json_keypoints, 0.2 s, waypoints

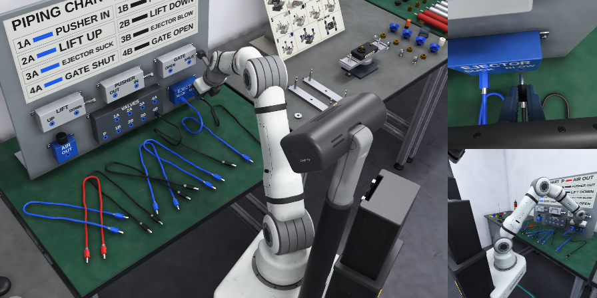R 616 -387 82, 47 -13 -87, -26 -97 0, 11. Base. Camera -219 809 1222, 37 -62 -69, -83 -55 4
{"arm": {"points": [559.7, -371.3, 187.0, 619.9, -371.6, 82.0, 611.7, -401.9, 82.1]}, "base": [0.0, 0.0, 0.000]}

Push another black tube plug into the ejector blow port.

{"arm": {"points": [565.7, -372.4, 186.7, 624.6, -378.0, 81.8, 619.2, -397.7, 81.8]}, "base": [-0.1, 0.0, 0.000]}
